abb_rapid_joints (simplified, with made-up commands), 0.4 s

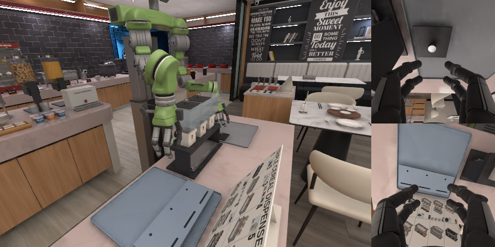R joints 40 45 31 25 136 125 -8, 542 -582 270, 0 0 -100, -24 97 0, 58, tips 19 -37 146, 18 37 147, -18 37 146, -18 -37 147. L joints -24 -24 56 63 17 -89 -39, 508 54 109, 38 0 -92, 0 100 0, 45, tips 18 30 147, 18 -31 146, -18 -31 146, -18 31 146. Torso joints 800. Base. Camera 850 -953 559, -50 77 -39, 85 53 -3
T_ROB_R: MoveAbsJ [39.7,45.0,31.1,24.8,135.7,125.5,-8.1], v10, fine, tool0;
T_ROB_R: g_MoveTo 57.8;
T_ROB_R: Set_thumb [18.5,-36.9,146.5];
T_ROB_R: Set_index [18.4,36.8,146.8];
T_ROB_R: Set_middle [-18.4,36.8,146.5];
T_ROB_R: Set_ring [-18.4,-36.7,146.6];
T_ROB_L: MoveAbsJ [-23.5,-24.1,56.2,63.3,16.7,-88.9,-39.5], v10, fine, tool0;
T_ROB_L: g_MoveTo 45.4;
T_ROB_L: Set_thumb [18.0,30.5,146.8];
T_ROB_L: Set_index [18.4,-30.9,146.4];
T_ROB_L: Set_middle [-18.4,-30.6,146.3];
T_ROB_L: Set_ring [-18.4,30.5,146.4];
Set_torso [799.5];
Set_base [0.0,0.0,0.0];

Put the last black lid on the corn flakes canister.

T_ROB_R: g_MoveTo 58.0;
T_ROB_R: Set_thumb [18.5,-36.7,146.5];
T_ROB_R: Set_index [18.4,37.6,146.4];
T_ROB_R: Set_middle [-18.4,36.7,146.4];
T_ROB_R: Set_ring [-18.4,-36.9,146.7];
T_ROB_L: MoveAbsJ [-23.6,-22.5,52.8,61.4,14.5,-83.6,-40.7], v80, fine, tool0;
T_ROB_L: g_MoveTo 45.5;
T_ROB_L: Set_thumb [18.0,31.2,146.8];
T_ROB_L: Set_index [18.4,-30.7,146.4];
T_ROB_L: Set_middle [-18.4,-30.9,146.3];
T_ROB_L: Set_ring [-18.4,30.7,146.5];
Set_base [0.0,-0.1,0.0];
